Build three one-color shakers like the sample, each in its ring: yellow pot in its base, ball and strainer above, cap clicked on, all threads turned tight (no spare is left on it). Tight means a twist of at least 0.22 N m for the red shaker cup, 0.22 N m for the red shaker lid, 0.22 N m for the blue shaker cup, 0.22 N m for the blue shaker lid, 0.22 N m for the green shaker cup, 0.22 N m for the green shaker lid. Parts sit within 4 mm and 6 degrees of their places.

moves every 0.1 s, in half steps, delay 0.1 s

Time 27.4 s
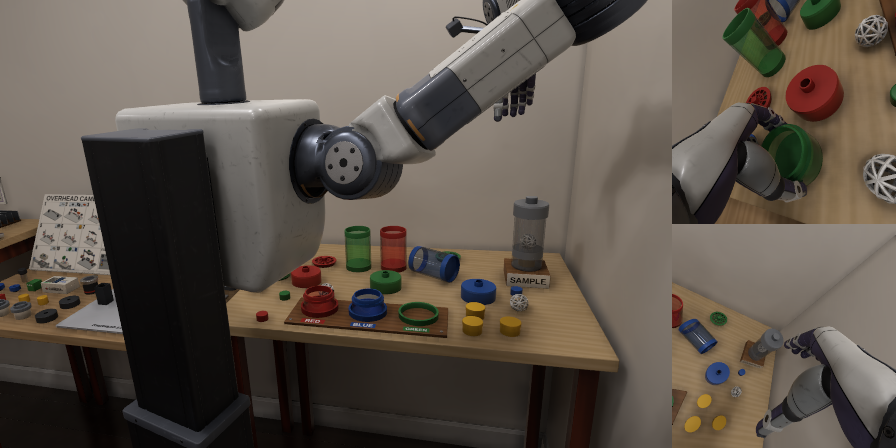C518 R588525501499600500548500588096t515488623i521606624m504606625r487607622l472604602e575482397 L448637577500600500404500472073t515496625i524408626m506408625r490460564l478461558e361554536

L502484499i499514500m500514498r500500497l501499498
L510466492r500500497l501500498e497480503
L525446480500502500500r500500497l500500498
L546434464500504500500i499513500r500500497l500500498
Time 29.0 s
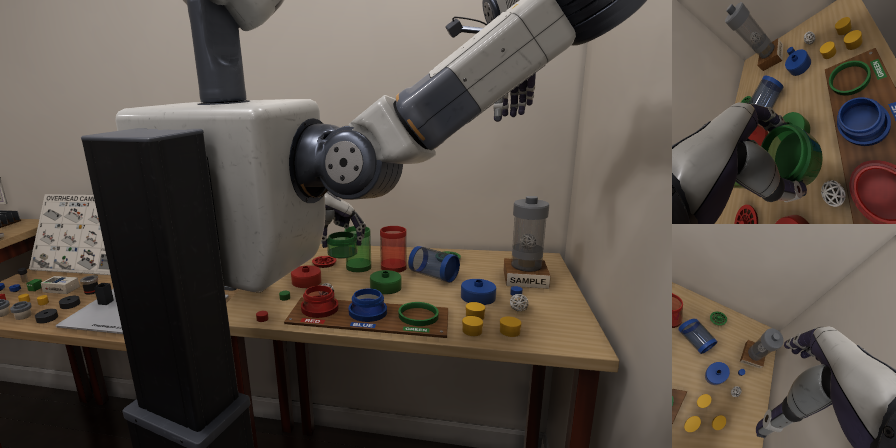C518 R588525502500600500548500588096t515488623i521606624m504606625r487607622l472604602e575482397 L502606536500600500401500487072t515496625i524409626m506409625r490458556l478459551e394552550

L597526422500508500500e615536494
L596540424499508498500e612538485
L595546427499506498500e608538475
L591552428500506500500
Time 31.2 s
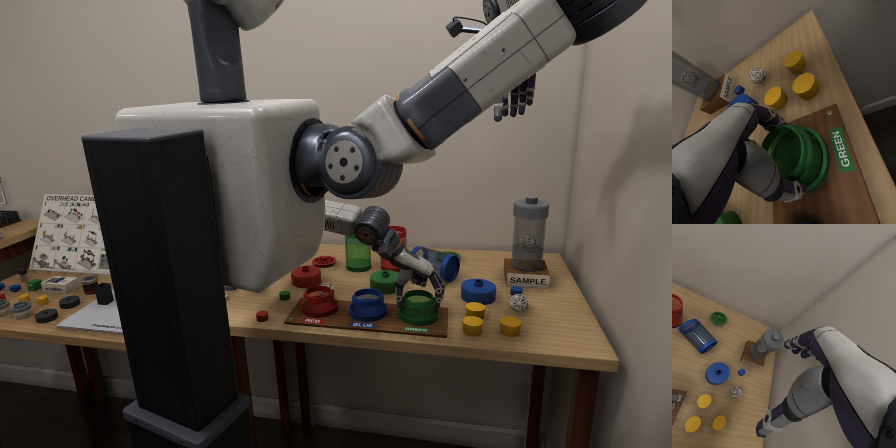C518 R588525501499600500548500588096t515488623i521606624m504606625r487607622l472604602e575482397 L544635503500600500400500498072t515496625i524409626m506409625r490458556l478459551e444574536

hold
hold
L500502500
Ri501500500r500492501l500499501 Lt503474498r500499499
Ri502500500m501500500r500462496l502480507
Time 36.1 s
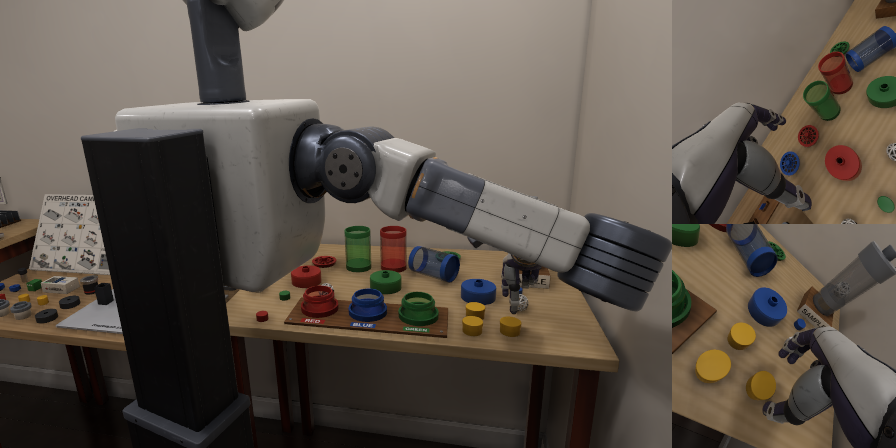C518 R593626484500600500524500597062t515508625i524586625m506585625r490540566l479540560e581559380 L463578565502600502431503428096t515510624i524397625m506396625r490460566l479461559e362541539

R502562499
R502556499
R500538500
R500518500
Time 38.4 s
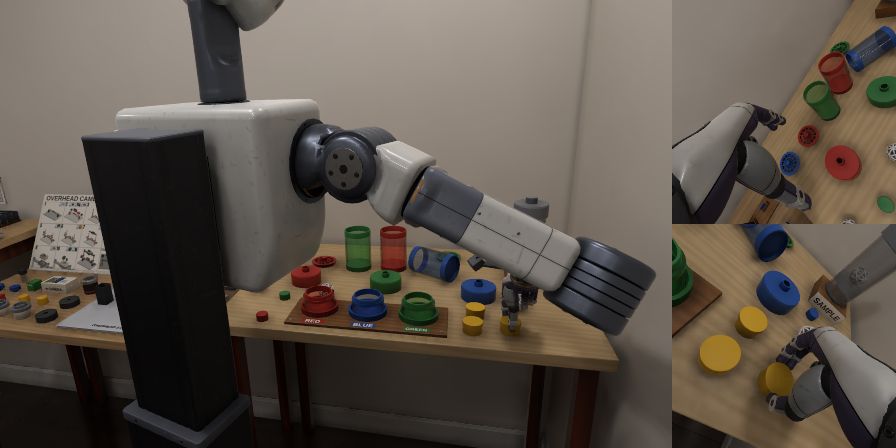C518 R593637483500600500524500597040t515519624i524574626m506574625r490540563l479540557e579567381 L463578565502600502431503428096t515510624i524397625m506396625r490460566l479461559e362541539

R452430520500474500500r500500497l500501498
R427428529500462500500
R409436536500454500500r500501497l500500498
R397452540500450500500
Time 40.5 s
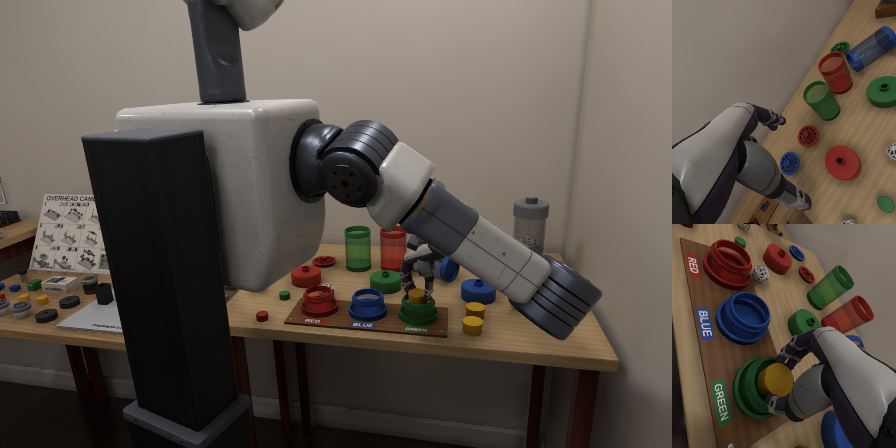C518 R544627503500600500448500585042t515517625i524573626m506573625r490543555l478542551e577583404 L463578565502600502431503428096t515510624i524397625m506396625r490460566l479461559e362541539

Rt500492500i500511500m500510500r500499502l500499501
Rt500493500r500498506l501497503
R500492500t500497500i500505500r500499504l500498505
R500482500r500497504
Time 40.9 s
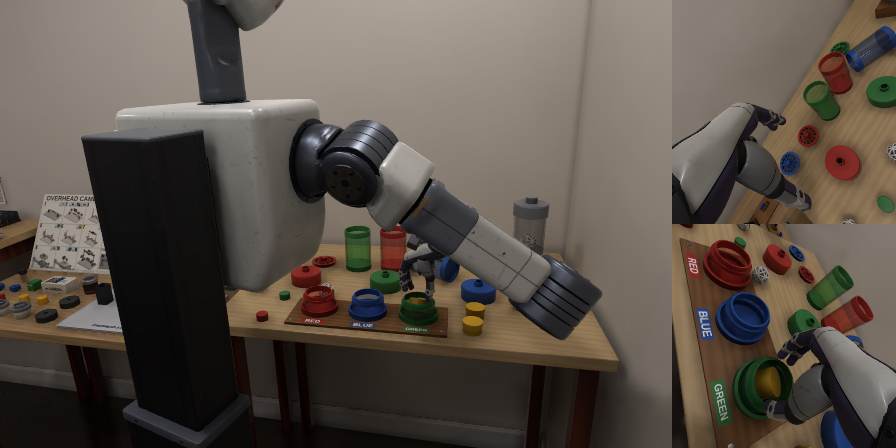C518 R544627503500600500448500586059t515510625i524584626m506583625r490541559l479539553e577583404 L463578565502600502431503428096t515510624i524397625m506396625r490460566l479461559e362541539

R500476500r500499505l500500503
R502478499i499500500
Rr500501503l501500502
R500498500r500500502
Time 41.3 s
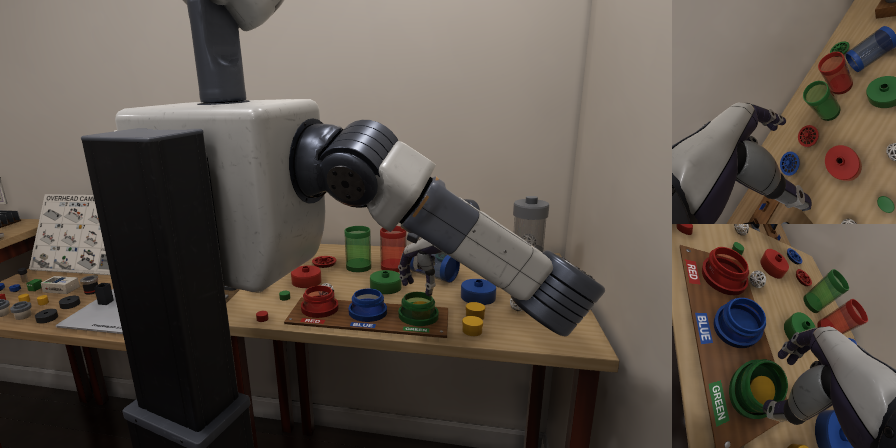C518 R544623503500600500448500586059t515510625i524584626m506584625r490540564l478539557e578581404 L463578565502600502431503428096t515510624i524397625m506396625r490460566l479461559e362541539

Rl500500502
hold
Rl500500501
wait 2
R493506515
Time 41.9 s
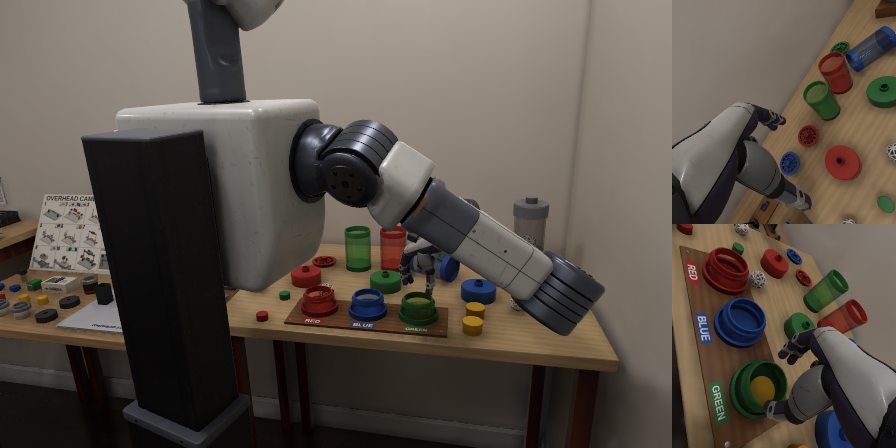C518 R544623503500600500448500586059t515510625i523584626m506584625r490540566l478539559e578581404 L463578565502600502431503428096t515510624i524397625m506396625r490460566l479461559e362541539

R483514530
R479526535
R484534532
R490536519
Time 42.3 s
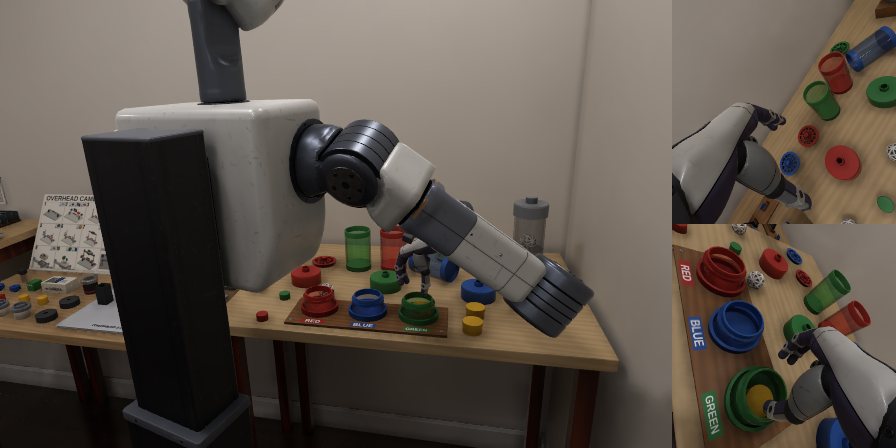C518 R542626507500600500448500586059t515510625i523584626m506584625r490540566l478539559e576585409 L463578565502600502431503428096t515510624i524397625m506396625r490460566l479461559e362541539

R496532508
R496524501
R497512503
R496504508
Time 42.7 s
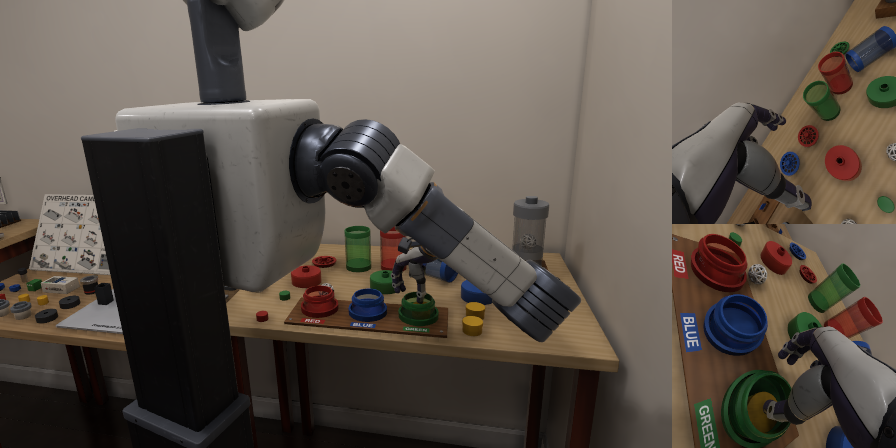C518 R540632510500600500448500585059t515510625i523584626m506584625r490540566l478539559e573588411 L463577565502600502431503428096t515510624i524397625m506396625r490460566l479461559e362541539

R495502510
R495502510
R496500506
R497500503
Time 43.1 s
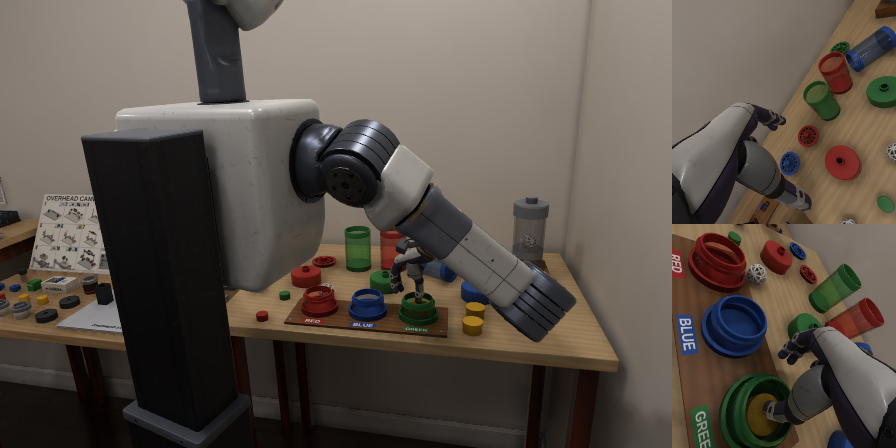C518 R539632511500600500448500586059t515509625i523584626m506584625r490540566l478539559e573589413 L463577565502600502431503428096t515510624i524397625m506396625r490460566l479461559e362541539

Rt500502500
hold
hold
R500494500
R500484500
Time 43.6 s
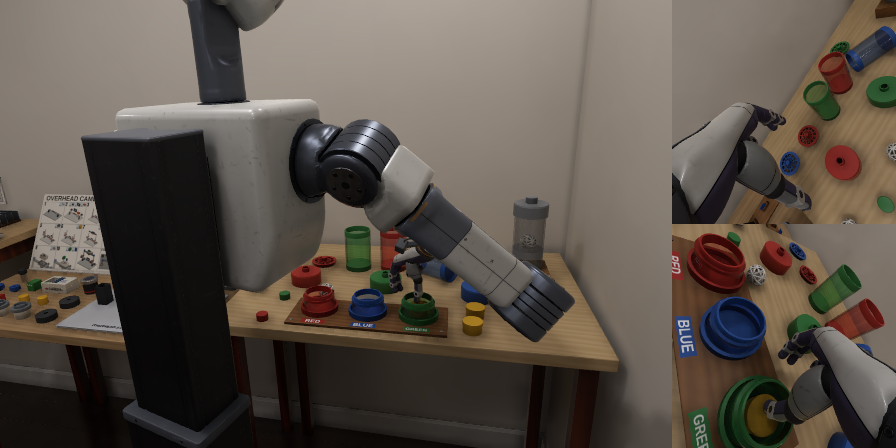C518 R539632512500600500448500585058t515510625i523584626m506584625r490540566l478539559e573589413 L463578565502600502431503428096t515510624i524397625m506396625r490460566l479461559e362541539

R500470500
R500462500t500499500
R500466500
R500476500
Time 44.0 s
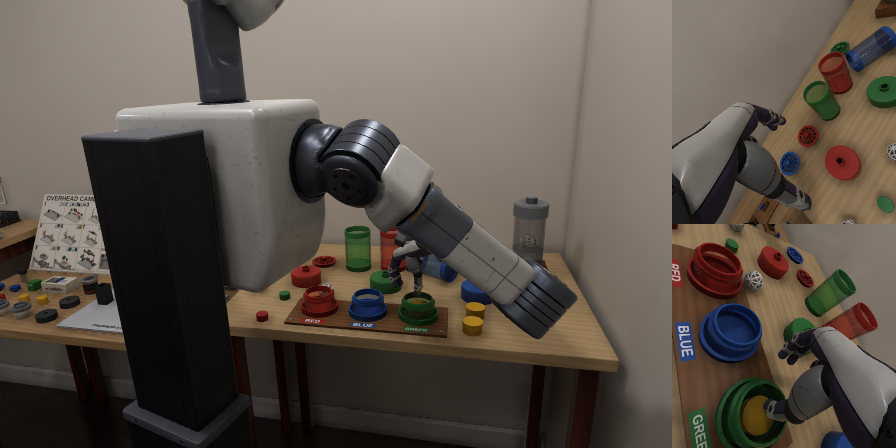C518 R539627512500600500448500586058t515511625i523584626m506584625r490540566l478539559e574588414 L463578565502600502431503428096t515510624i524397625m506396625r490460566l479461559e362541539

R500488500
hold
hold
R500500500
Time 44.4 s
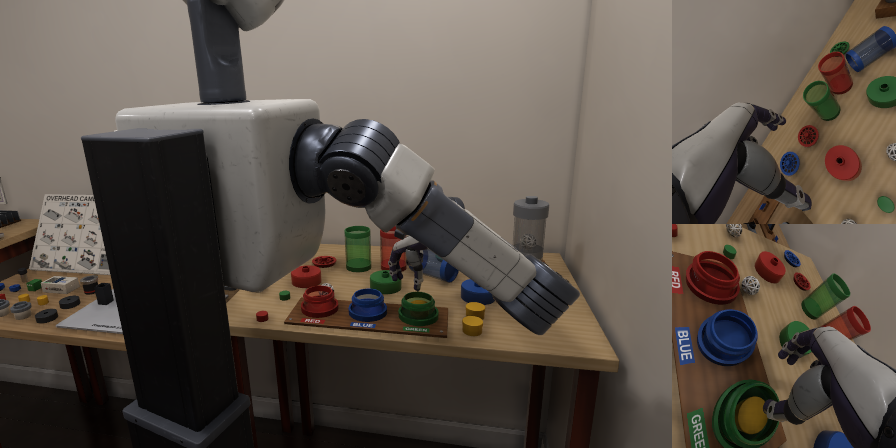C518 R539624512500600500448500586058t515510625i523584626m506584625r490540566l478539559e575587414 L463578565502600502431503428096t515510624i524397625m506396625r490460566l479461559e362541539

hold
R503506497
R506518493
R507530491
R504538494
R501536497
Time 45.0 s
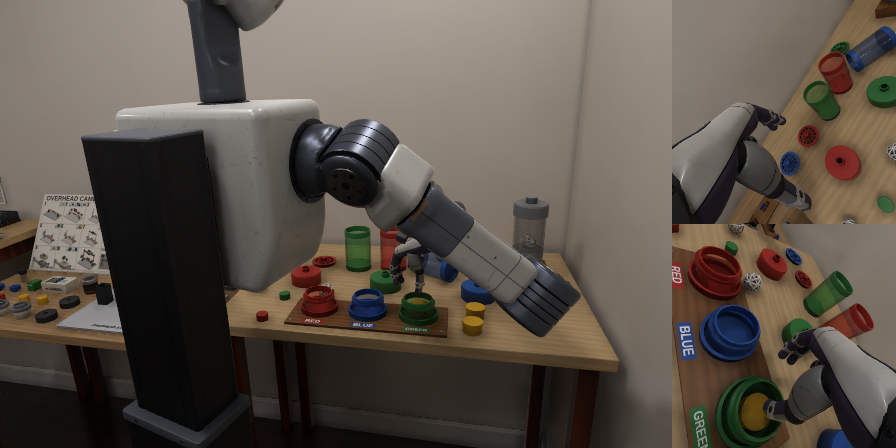C518 R540627511500600500448500585059t515510625i523584626m506584625r490540566l478539559e574587413 L463578565502600502431503428096t515510624i524397625m506396625r490460566l479461559e362541539

R498524501
R497512503
R497504503
R496500501
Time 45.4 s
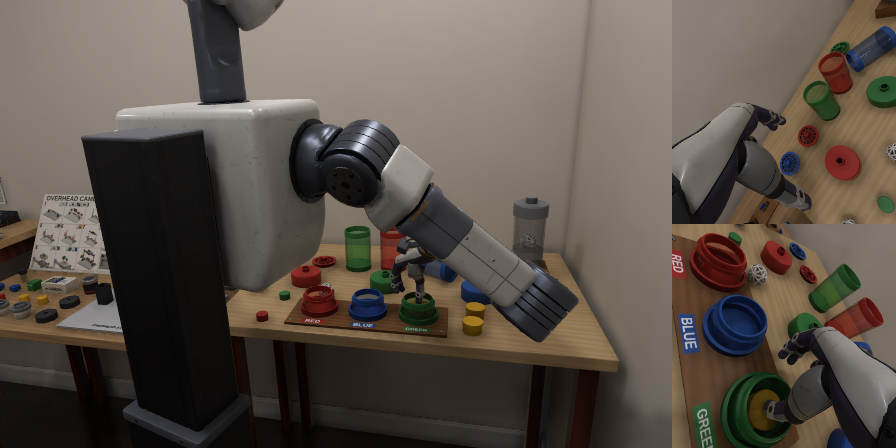C518 R540632511500600500448500586059t515510625i523584626m506584625r490540566l478539559e573589412 L463578565502600502431503428096t515510624i524397625m506396625r490460566l479461559e362541539

Rt500501500
hold
hold
R500492500
R500484500
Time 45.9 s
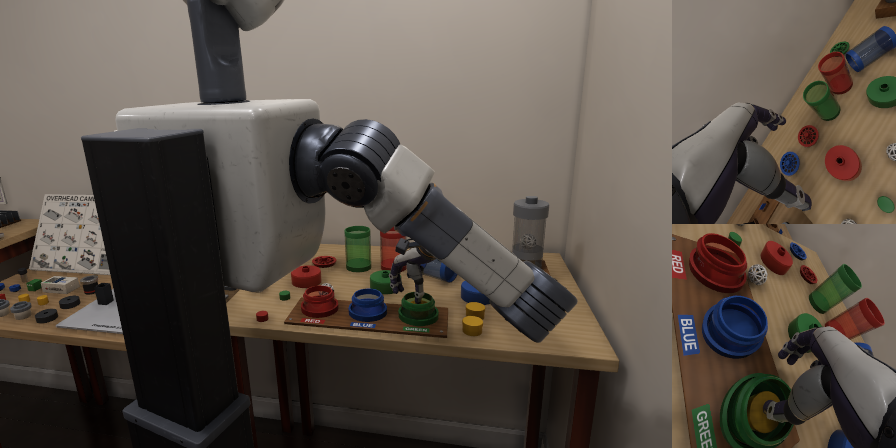C518 R539632511500600500448500585059t515510625i523584626m506584625r490540566l478539559e573589412 L463578565502600502431503428096t515510624i524397625m506396625r490460566l479461559e362541539

R501470502
R500464500
R500466500
R500476500
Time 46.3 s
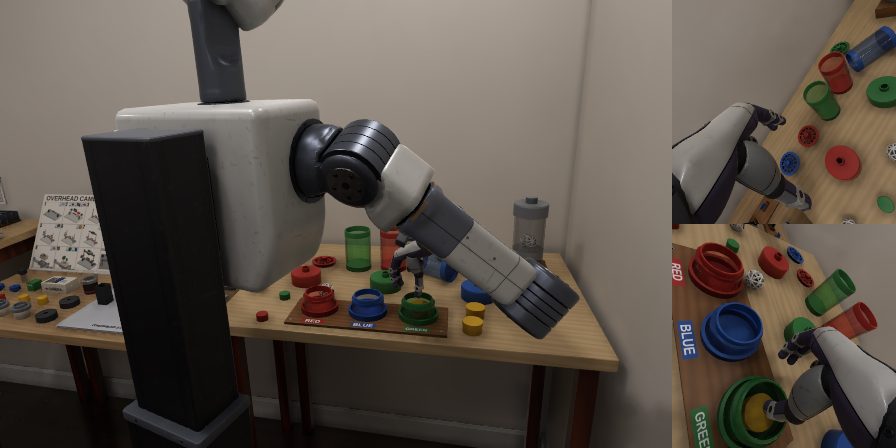C518 R539627511500600500448500586059t515510625i523584626m506584625r490540566l478539559e574587413 L463578565502600502431503428096t515510624i524397625m506396625r490460566l479461559e362541539

R500486500
hold
R500500500
hold
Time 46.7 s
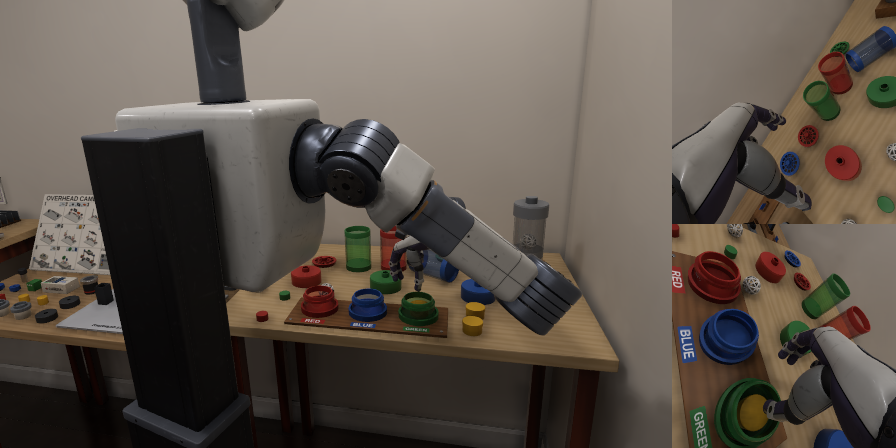C518 R539624511500600500448500586059t515510625i523584626m506584625r490540566l478539559e575586413 L463578565502600502431503428096t515510624i524397625m506396625r490460566l479461559e362541539

hold
R504512499
R508526497
R505538496
R501538497
R500528500
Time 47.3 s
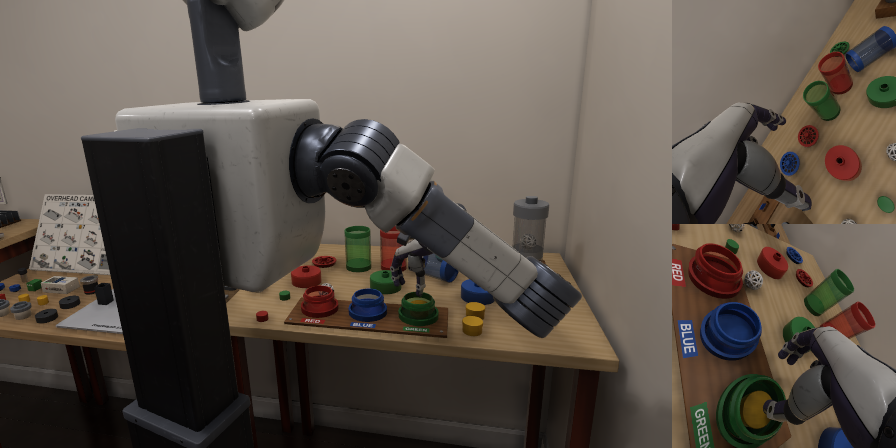C518 R540628511500600500448500586059t515510625i523584626m506584625r490540566l478539559e574587412 L463578565502600502431503428096t515510624i524397625m506396625r490460566l479461559e362541539

R499516503
R497508503
R494504502
hold
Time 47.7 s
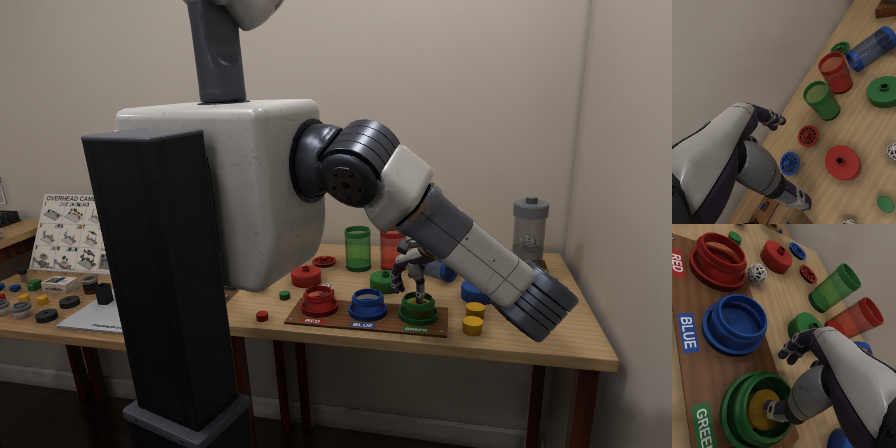C518 R540632511500600500448500586059t515510624i523584626m506584625r490540566l478539559e573589412 L463578565502600502431503428096t515510624i524397625m506396625r490460566l479461559e362541539

hold
hold
R500494500
R500484500
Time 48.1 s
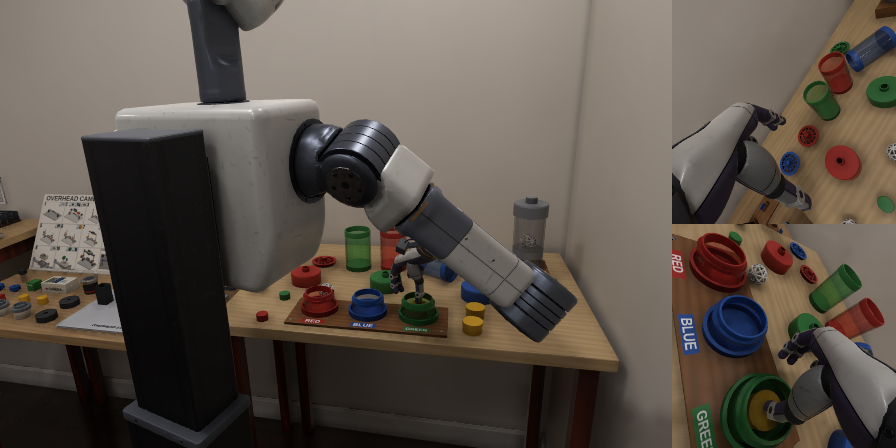C518 R539632511500600500448500585059t515510624i523584626m506584625r490540566l478539559e573589412 L463578565502600502431503428096t515510624i524397625m506396625r490460566l479461559e362541539

R500470500
R500462500
R500466500
R500476500
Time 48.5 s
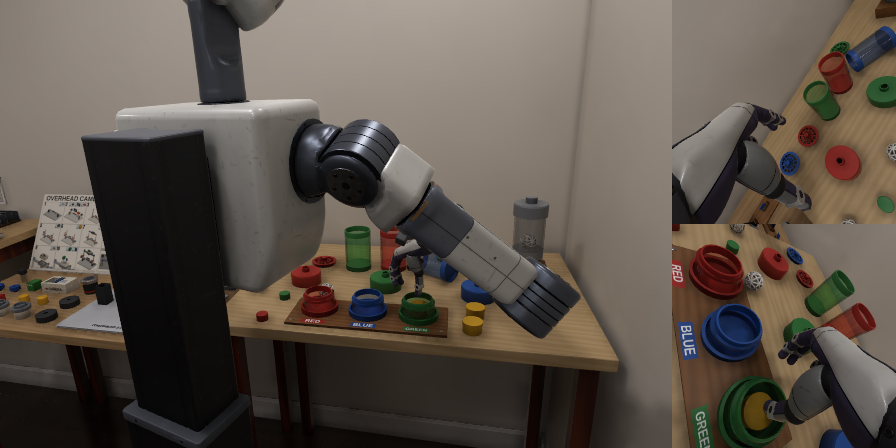C518 R539626511500600500448500585059t515510625i523584626m506584625r490540566l478539559e574587413 L463578565502600502431503428096t515510624i524397625m506396625r490460566l479461559e362541539

R500488500
hold
hold
R518498498500504500500t500498500i500502500m500502500
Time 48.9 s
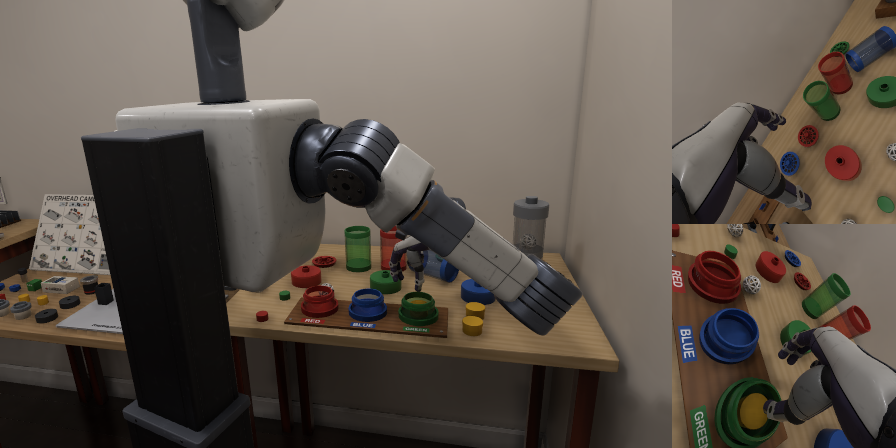C518 R539624511500600500448500586059t515510625i523584626m506584625r490540566l478539559e575586413 L463578565502600502431503428096t515510624i524397625m506396625r490460566l479461559e362541539

R540496492500508500500
R573494484500514500500
R599492479500518500500
R619490475500522500500
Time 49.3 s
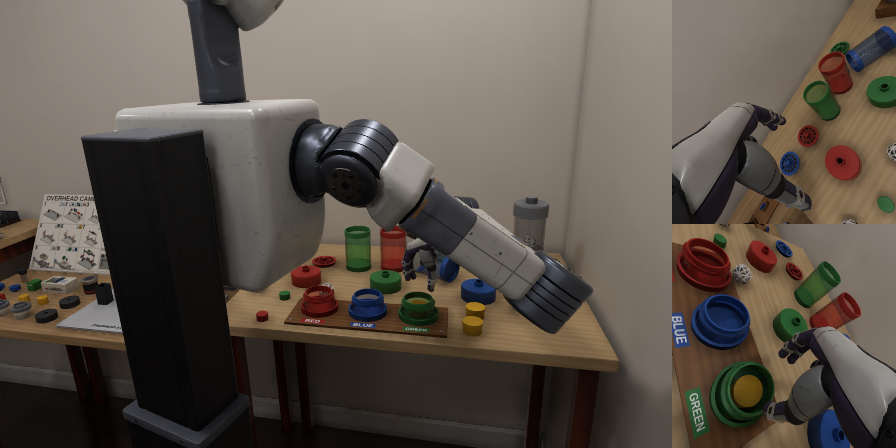C518 R549623509500600500454500589062t515509625i523585626m506585625r490540566l479539559e577584410 L463578565502600502431503428096t515510624i524397625m506396625r490460566l479461559e362541539

R623492474500522500500
R614498475500522500500
R595506480500518500500
R562514488499512498500
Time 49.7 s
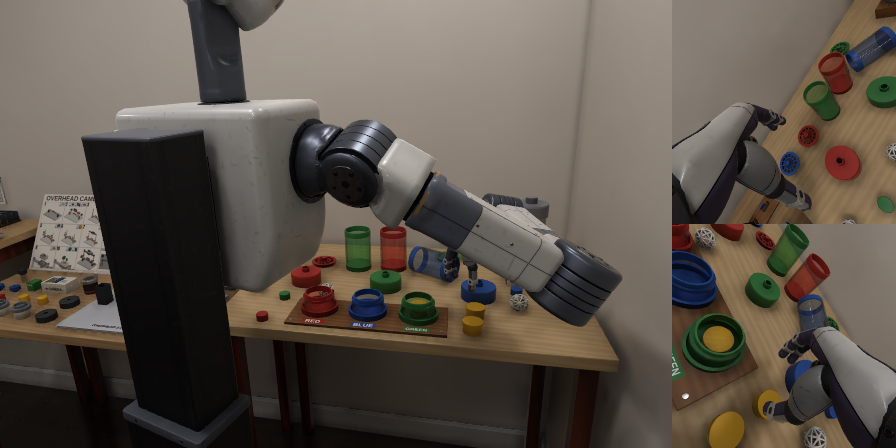C518 R573622504499600500468499595062t515509624i523586626m506585625r490540566l479539559e581576401 L463577565502600502431503428096t515510624i524397625m506396625r490460566l479461559e362541539

R532516495499506498500
R510510498
hold
hold
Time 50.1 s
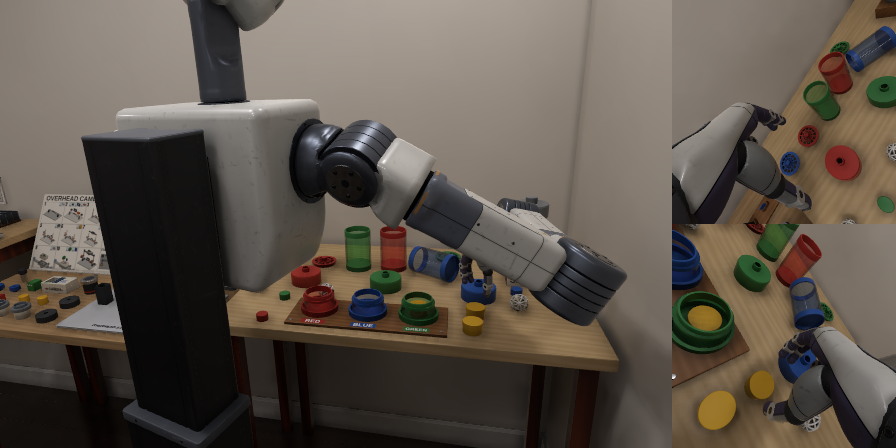C518 R579624503500600500472500596062t515509624i523586626m506585625r490540566l479539559e581574399 L463578565502600502431503428096t515510624i524397625m506396625r490460566l479461559e362541539

hold
hold
R500514500
R500530500
R500552500
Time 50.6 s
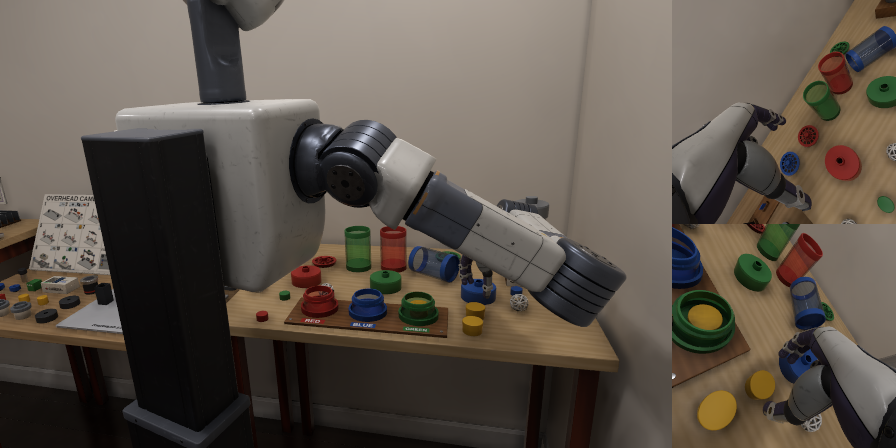C518 R579626503500600500472500596062t515509624i523586626m506585625r490540566l479539559e581575399 L463578565502600502431503428096t515510624i524397625m506396625r490460566l479461559e362541539

R502562499
R500554500
R500536500
R500520500
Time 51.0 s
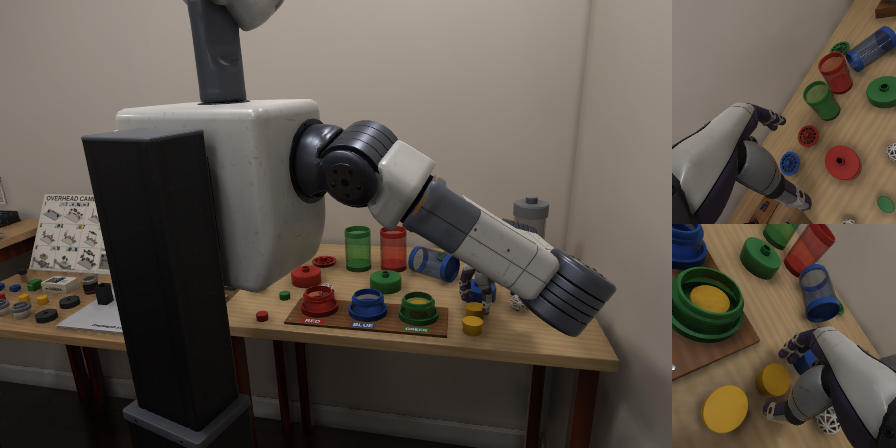C518 R579637502500600500472500596062t515509624i523586626m506585625r490540566l479539559e579579400 L463578565502600502431503428096t515510624i524397625m506396625r490460566l479461559e362541539

hold
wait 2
Rt500505500i500496500m500495500
hold
Ri500496500m500495500
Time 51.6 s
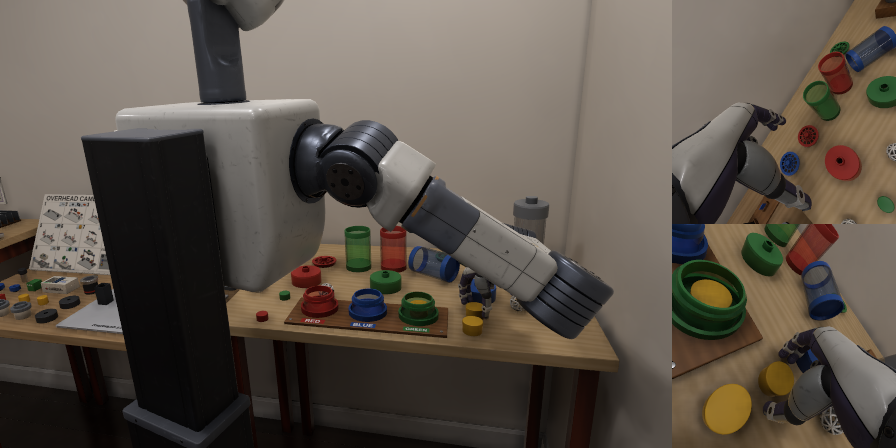C518 R579639502500600500472500596060t515509625i523585626m506584625r490540566l479539559e578580400 L463578565502600502431503428096t515510624i524397625m506396625r490460566l479461559e362541539

Rt500504500i500496500m500495500
Rt500504500i500495500m500495500
Rt500504500i500495500m500495500
Rt500504500i500495500m500495500
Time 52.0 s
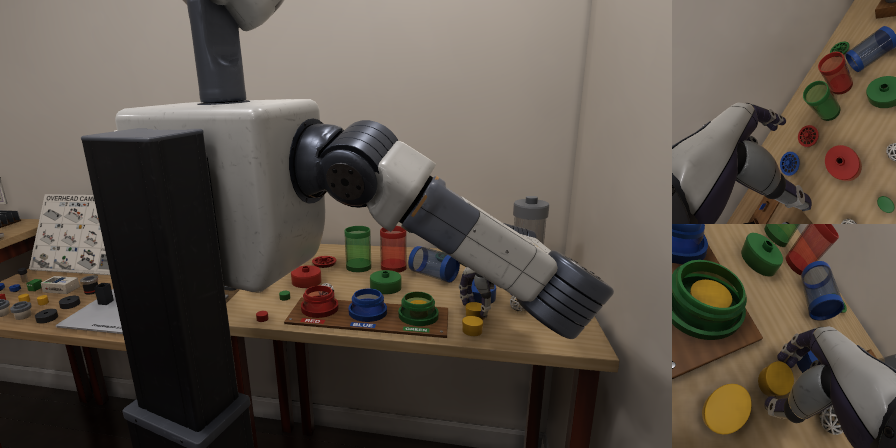C518 R579638502500600500472500596048t515515625i523579626m506577625r490540566l479539559e578580400 L463578565502600502431503428096t515510624i524397625m506396625r490460566l479461559e362541539

Rt500504500i500494500m500495500
Rt500499500i500494500m501500500
Rt500501500i500499500m500499500
Rt501507499i500498499m500497499r500500499l500500499
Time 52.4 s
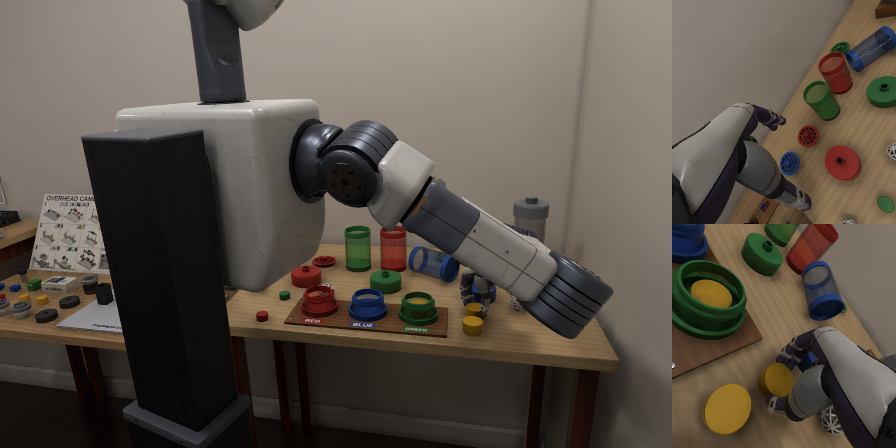C518 R579638502500600500472500596042t515517625i524573626m506573626r490540566l479539559e578580400 L463578565502600502431503428096t515510624i524397625m506396625r490460566l479461559e362541539

Rt501514498i500496499m500495499r500500497l501500497
Rt501515497i499494498m500494498
Rt501513498r500500497l501501497
R500494500t501513498i499492499m500492498r500500497
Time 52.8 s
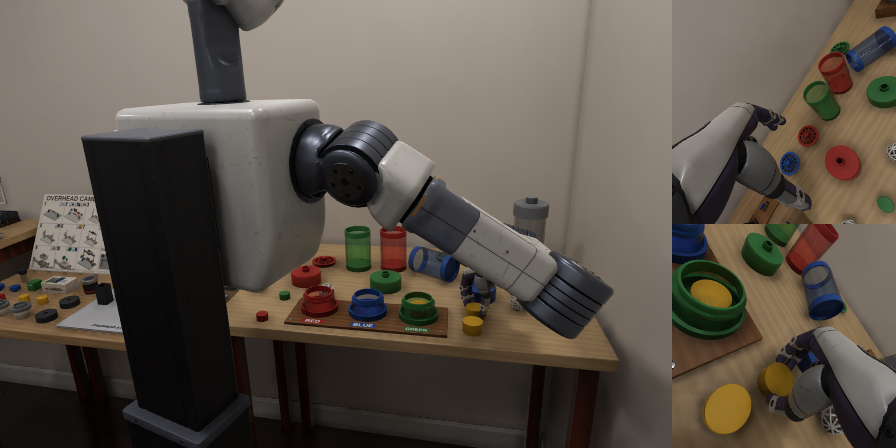C518 R579638502500600500472500596040t515519624i524573625m506573625r490540564l479539557e578580400 L463578565502600502431503428096t515510624i524397625m506396625r490460566l479461559e362541539

R498482501r500500497l500500498
R488466502500498500500r500500497l500500498
R470448505500492500500
R445436507500486500500r500501497l500501498
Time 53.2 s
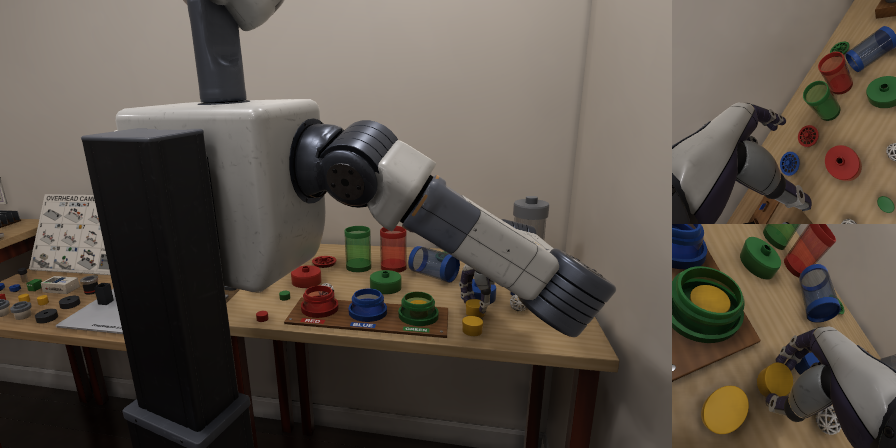C518 R578635503500600500471500596039t515518624i524573626m506572625r491540560l479540554e579579400 L463578565502600502431503428096t515510624i524397625m506396625r490460566l479461559e362541539

R420432508500480500500
R400438511498476501500
R390450513498472501500r499501499l500501499
R383466513501472502500
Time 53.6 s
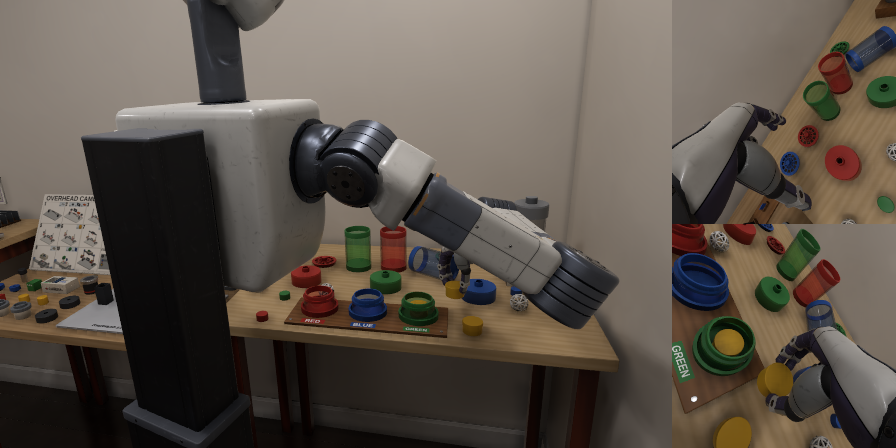C518 R564622504501600500460500591039t515518624i524573626m507572625r491541558l479541552e580577402 L463577565502600502431503428096t515510624i524397625m506396625r490460566l479461559e362541539

R380482514501472502500
R375492514501472502500r500501499
R375496514500472500500
R380502514500474500500
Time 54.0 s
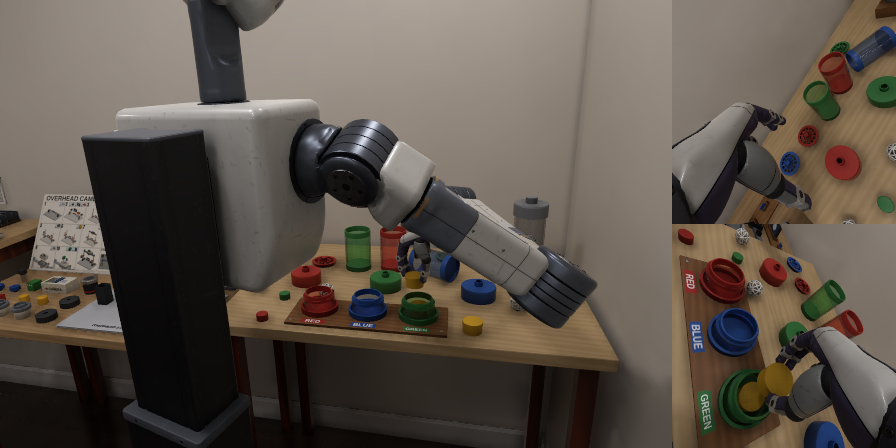C518 R540618507500600500442500582039t515518624i524573626m507572625r490542557l478542552e578583412 L463578565502600502431503428096t515510624i524397625m506396625r490460566l479461559e362541539

R390510513500476500500
R414524510500482500500
R447540507500488500500
R474546503
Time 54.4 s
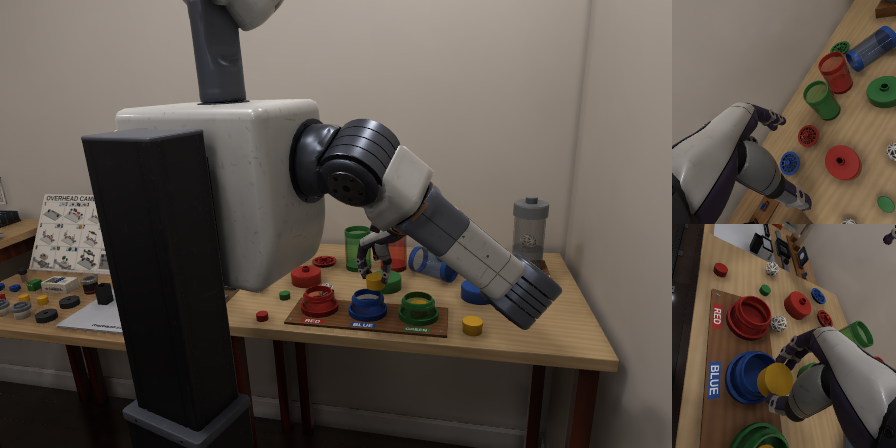C518 R518620510501600500430500571039t515518624i524573626m507572625r490542556l478542551e571590423 L463578565502600502431503428096t515510624i524397625m506396625r490460566l479461559e362541539

R489538500
R497524499
hold
hold
